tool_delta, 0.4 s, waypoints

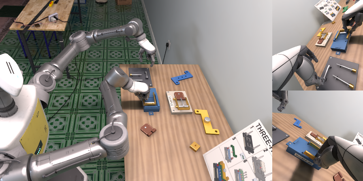R 98 811 792, 21 98 5, 98 -21 6, 0, tips 17 44 134, 18 58 135, 7 48 68, -11 47 60. L 118 758 1054, 0 100 0, -87 0 50, 37, tips 13 -14 134, 16 -87 136, 7 -47 80, -11 -43 72. Base. Camera 870, 5 69 72, 100 -7 0

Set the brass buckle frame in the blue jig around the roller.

R500509504503500500500t502533483i507466479m500500500r500500500 L500500500500500500499t500499500i500500500m500501500r500500500 B500500500
